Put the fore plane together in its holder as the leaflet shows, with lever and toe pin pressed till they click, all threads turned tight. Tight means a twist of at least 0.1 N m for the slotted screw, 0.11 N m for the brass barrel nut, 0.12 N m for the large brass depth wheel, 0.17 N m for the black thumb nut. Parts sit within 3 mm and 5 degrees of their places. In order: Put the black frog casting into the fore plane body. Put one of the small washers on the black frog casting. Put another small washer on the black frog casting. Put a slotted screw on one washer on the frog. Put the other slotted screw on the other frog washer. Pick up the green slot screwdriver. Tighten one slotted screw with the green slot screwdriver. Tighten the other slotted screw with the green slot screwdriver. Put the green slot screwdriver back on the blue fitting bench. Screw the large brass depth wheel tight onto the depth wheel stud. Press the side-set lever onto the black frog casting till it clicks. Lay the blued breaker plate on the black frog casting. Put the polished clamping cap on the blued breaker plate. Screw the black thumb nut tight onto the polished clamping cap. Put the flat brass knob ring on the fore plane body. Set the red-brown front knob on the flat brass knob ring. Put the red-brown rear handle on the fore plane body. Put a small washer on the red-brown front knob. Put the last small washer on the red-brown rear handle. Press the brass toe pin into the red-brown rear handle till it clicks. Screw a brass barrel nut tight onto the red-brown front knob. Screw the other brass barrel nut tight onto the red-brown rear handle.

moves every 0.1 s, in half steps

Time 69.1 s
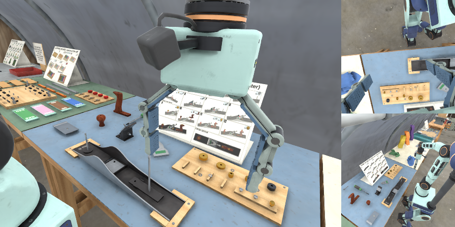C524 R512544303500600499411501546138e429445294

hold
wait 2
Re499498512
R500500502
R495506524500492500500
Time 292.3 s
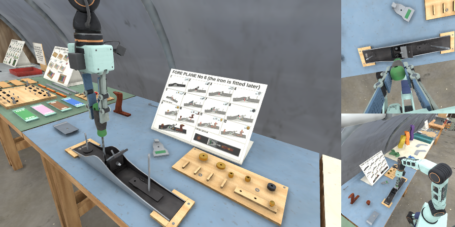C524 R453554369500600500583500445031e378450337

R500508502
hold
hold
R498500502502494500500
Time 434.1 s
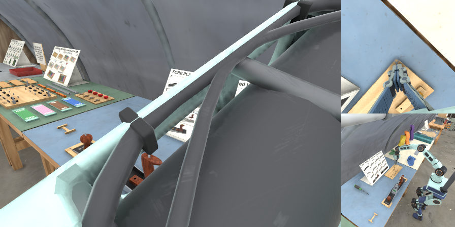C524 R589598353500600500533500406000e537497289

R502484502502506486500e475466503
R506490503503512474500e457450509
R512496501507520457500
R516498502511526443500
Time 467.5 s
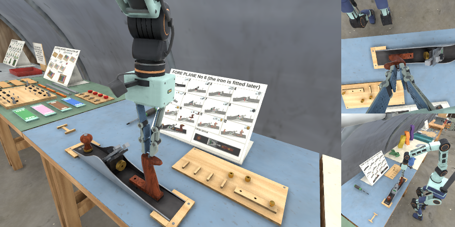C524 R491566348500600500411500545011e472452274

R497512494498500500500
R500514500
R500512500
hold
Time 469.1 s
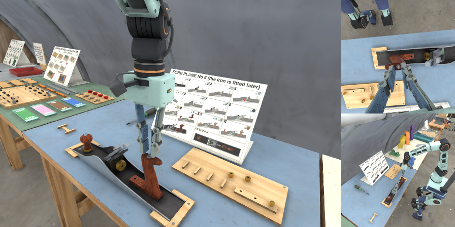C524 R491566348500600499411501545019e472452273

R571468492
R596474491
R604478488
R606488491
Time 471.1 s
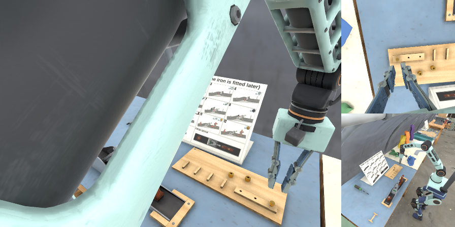C524 R574583339500600500411500545019e510474293

R498504498500500500505
R495526489
R492550483
R493556487
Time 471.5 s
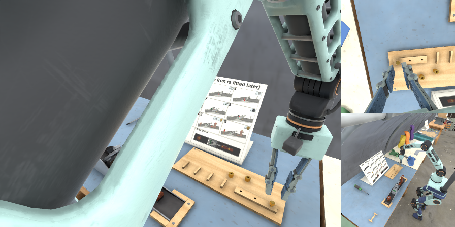C524 R573589337500600500411500545024e510475294

R497546494500500498500
R498524498
R498508500
R500500500
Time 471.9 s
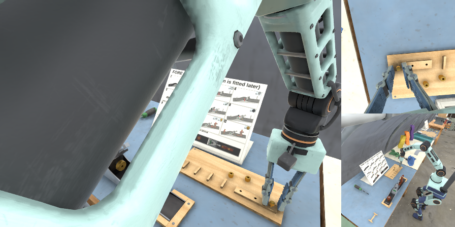C524 R572595336500600500411500545024e511476295

hold
R500500500500500500476
hold
hold
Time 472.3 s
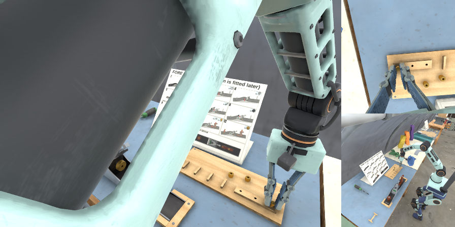C524 R572595336500600500411500545011e511476295

hold
hold
hold
R500496500
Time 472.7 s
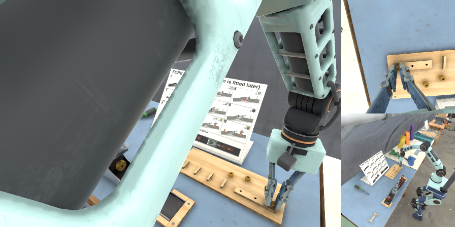C524 R572595336500600500411500545011e511476295

R496476503500498500500
R484454512500494500500
R462440530500486500500
R444434546500480500500e456474497
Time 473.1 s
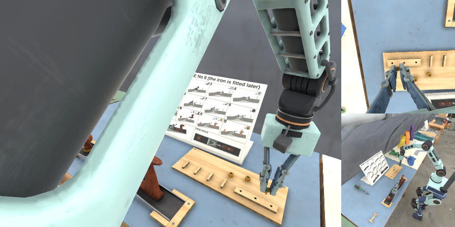C524 R566585341501600500407501538011e507472293

R435432553500478502500e454476499
R431434554500476502500
R428436548500476500500
R421440539500476500500
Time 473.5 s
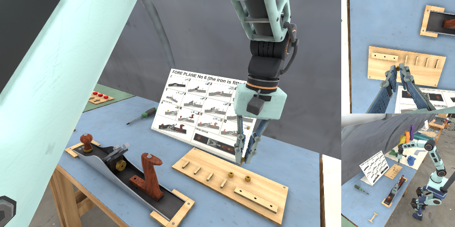C524 R553572351501600500403501523011e497467291

R410446528500478502500
R403454517500478502500
R399464504498478500500
R394472493498480502500
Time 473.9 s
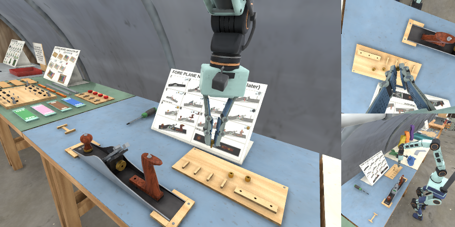C524 R529561354501600500400501504011e487459285

R393478487500482502500
R393482483500482502500
R395488487498476502500
R392494495498466502500
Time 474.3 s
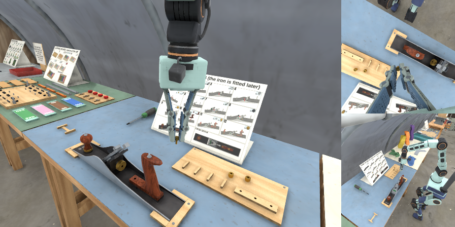C524 R505557351500600500401500486011e479453275

R392506507500452500500
R397518518500442500500
R409532523500440502500
R423544523500444502500
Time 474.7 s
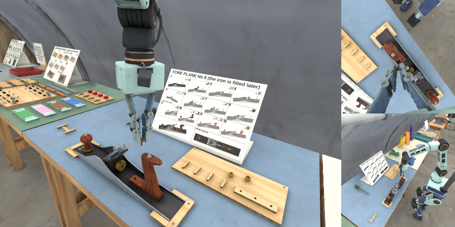C524 R483563355500600500416500446011e474453276

R458564513500466502500
R487578505e492518535
R500576500
R500560498
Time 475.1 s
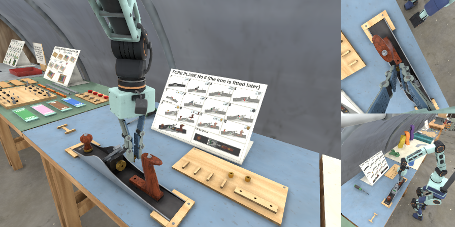C524 R479578356500600499422499438011e473458284

R502534498
hold
hold
hold
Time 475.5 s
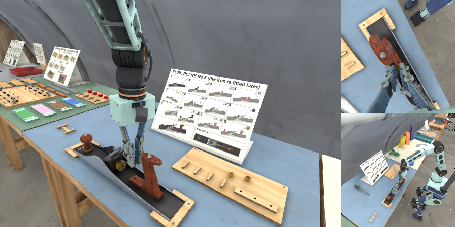C524 R479581356500600500422499438011e473459286

R500520502
R500538502500500498500
R500544502502500498500
R498538500
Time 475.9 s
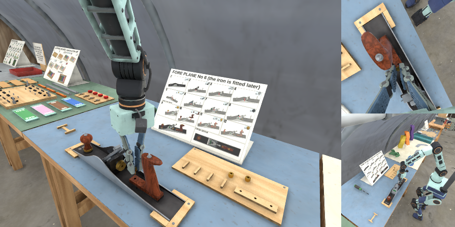C524 R479589356500600500422500438011e473461289

R500528500
R500518500
R500512500
R500510500
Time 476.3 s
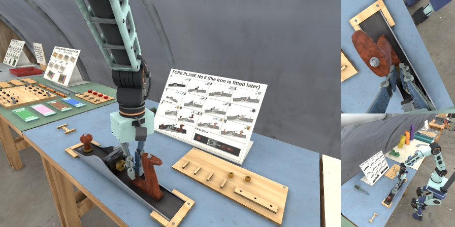C524 R479593356500600501422501438011e473463291

R500506500
hold
hold
R500506500
R500510500
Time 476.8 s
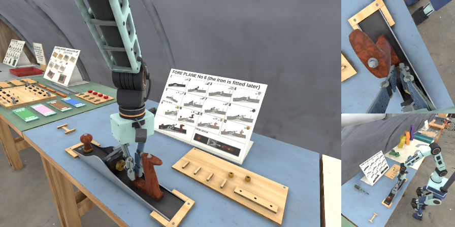C524 R479594356500600501422501438011e473463292

R500512500
R500514500
R500514500
R502514500
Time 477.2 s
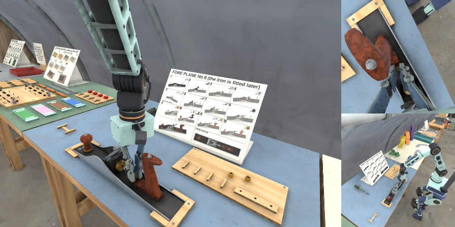C524 R479595356500600501422501438011e473464293

R502514500
hold
hold
hold
R502512500
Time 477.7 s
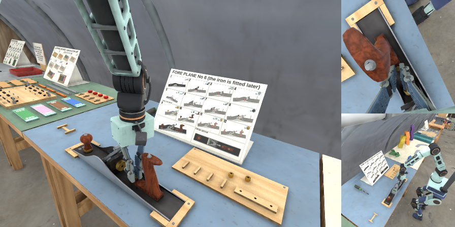C524 R479595356500600501422500438011e473464293

R502516500
hold
hold
R500504500
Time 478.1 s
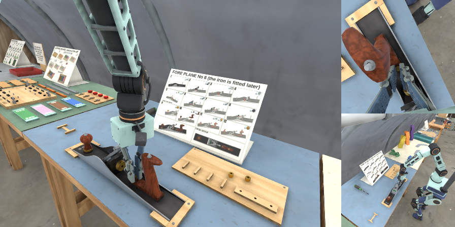C524 R479596356500600501422501438011e473464293

R500498500
R500496500
hold
hold
R500500500
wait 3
R500500500500500500510
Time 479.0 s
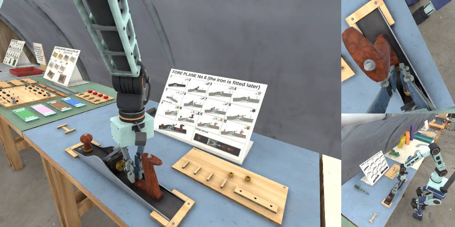C524 R479596357500600500422501438011e473464293

hold
hold
hold
hold
hold
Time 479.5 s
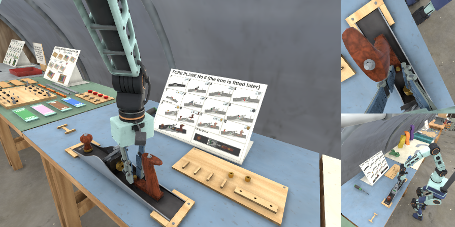C524 R479595356500600500422501438021e473464293

R500468500
R500436500
R500414500
R500412500
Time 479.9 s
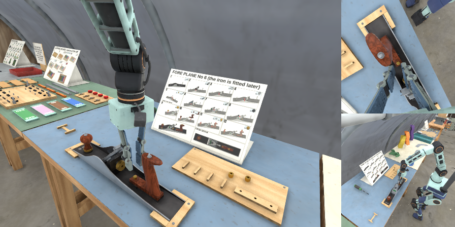C524 R479584356501600501422501438021e473459287

R500408500
R504410498
R529422493498498500500
R556436485498496500500
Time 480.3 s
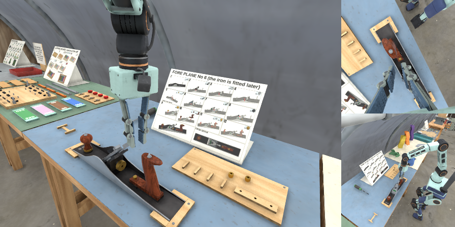C524 R484562355501600501422501437021e474454277

R577450479500494502500
R589462480500494502500
R596482487498492500500
R599502496500492498500
